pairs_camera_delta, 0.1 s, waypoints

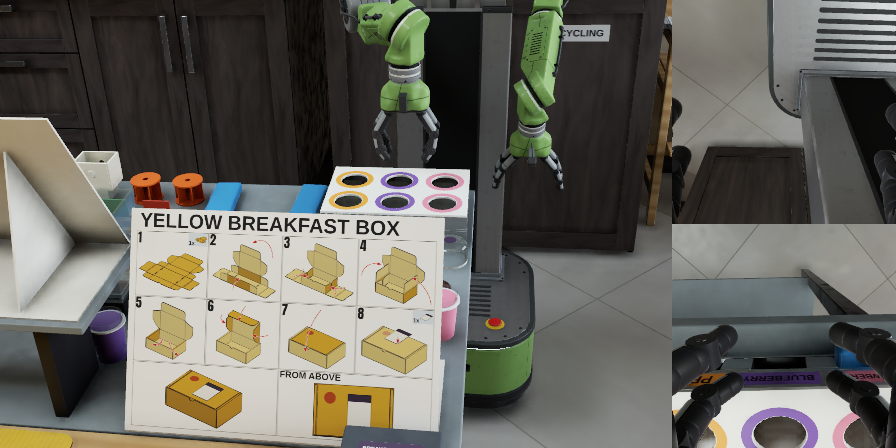R 138 -143 1735, 6 87 49, 99 2 -16, 58, tips 18 -37 147, 18 37 147, -18 37 147, -18 -37 147. L 455 -105 2101, 9 71 69, -98 -4 17, 126, tips 18 74 147, 18 -74 147, -18 -74 147, -18 74 147. Base. Camera 1604, -5 -87 -50

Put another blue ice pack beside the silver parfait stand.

R: position x=-29 y=-4 z=-7 rotation rx=+0.4 ry=-0.1 rz=+0.4 grip=-1 thumb thumb_x=+0 thumb_y=-1 thumb_z=+0 index index_x=+0 index_y=+0 index_z=+0 middle middle_x=+0 middle_y=+1 middle_z=+0 ring ring_x=+0 ring_y=+0 ring_z=+0 | L: position x=+0 y=+0 z=-1 rotation rx=+0.0 ry=+0.1 rz=-0.1 | base forward=+0 left=+0 turn_left=+0.0
